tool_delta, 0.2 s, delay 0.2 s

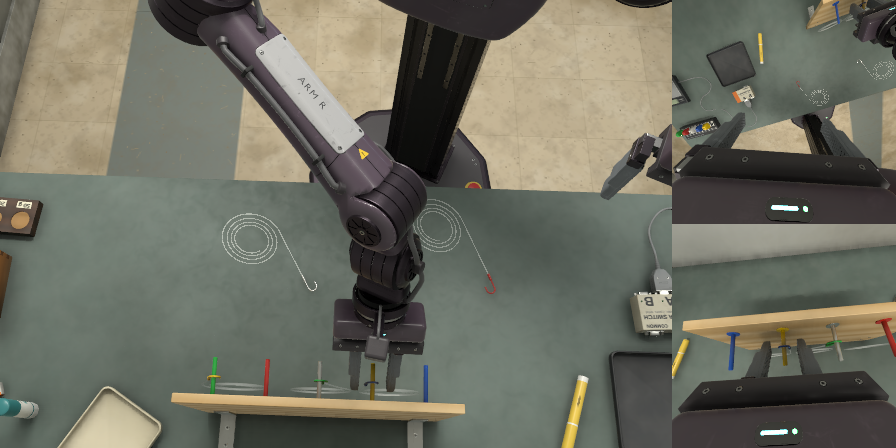R 48 829 85, -4 81 -58, -100 -1 5, 36. L 330 560 220, 0 100 0, -90 0 43, 110. Camera 1028, 0 94 34, 100 0 0

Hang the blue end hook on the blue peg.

R500501500500500500464 L500500500500500500500
